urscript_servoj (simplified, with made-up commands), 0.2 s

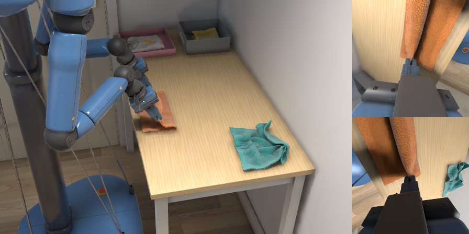R joints -44 -26 132 -20 -84 -48, 329 -84 67, 50 0 -87, 87 0 50, 5. L joints -29 -32 135 -14 -77 -61, 328 137 66, 50 0 -87, -87 1 -50, 5. Torso joints 667. Base. Camera 109 -1451 1093, 17 79 -60, 98 -21 0
right: servoj([-0.7637, -0.4504, 2.3011, -0.3564, -1.4640, -0.8372])
right: rq_move(243)
left: servoj([-0.5104, -0.5547, 2.3583, -0.2465, -1.3458, -1.0678])
left: rq_move(242)
set_torso([0.667])
set_base([0.000, 0.000, 0.0000])

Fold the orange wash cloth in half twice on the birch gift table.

right: servoj([-0.8520, -0.5057, 2.2776, -0.4257, -1.3927, -0.7224])
right: rq_move(240)
left: servoj([-0.5901, -0.6205, 2.3339, -0.3143, -1.2428, -0.9569])
left: rq_move(240)
set_base([0.000, 0.000, -0.0003])
